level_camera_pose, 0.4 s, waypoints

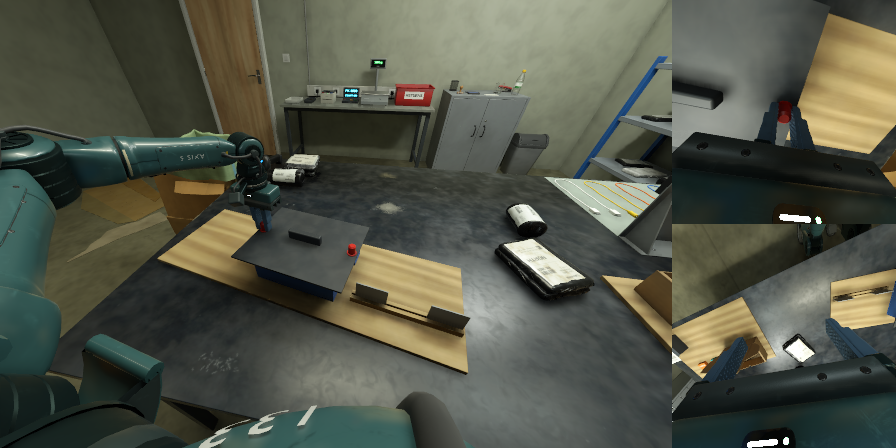R 460 23 70, 0 100 0, -95 0 33, 110. L -197 379 483, -1 100 0, -94 -1 35, 17. Base. Head 19 38. Camera 502, 0 61 79, 100 0 0
R615506268500600500405500533110 L451595371499600500406499535017 B500500500 E500500

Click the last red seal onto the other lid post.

R615506268500600500405500532110 L451594371499600499406500535000 E499500
